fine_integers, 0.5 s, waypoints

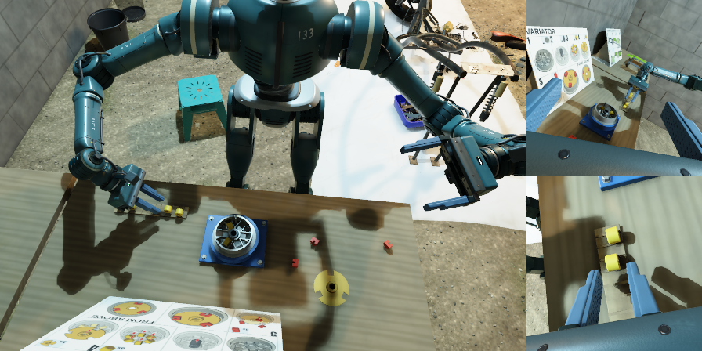R 443 -301 893, 1 61 -79, 100 -1 1, 28. L 485 290 1186, 28 -96 -7, -94 -28 18, 110. Base. Camera 858 13 1703, -55 -3 -83, -9 100 2
44250,-30050,89350,-18566,-18400,-6395,2815,48495,28973,118593,15315,-9506,12469,11000,0,0,0

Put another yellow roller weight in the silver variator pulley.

44122,-29523,87265,-18531,-18514,-6392,2815,48485,28971,118603,15313,-9507,12470,11000,2,0,1
